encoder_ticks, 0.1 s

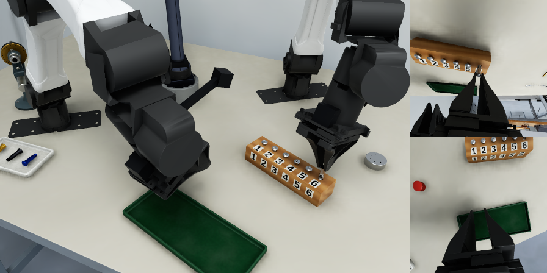R joints 26 31 76 74 67 80, 370 -31 100, -19 35 -92, 82 57 4, 24. L joints 17 13 101 52 76 -44, 398 184 70, 15 -30 -94, 89 46 -1, 11. Camera 787 -128 477, -77 19 -61, 24 97 1
2341,2405,2917,2887,2806,2962,24,2241,2198,3195,2639,2909,1553,11

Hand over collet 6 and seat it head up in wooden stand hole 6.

2341,2405,2917,2887,2806,2962,23,2241,2201,3206,2624,2909,1553,1
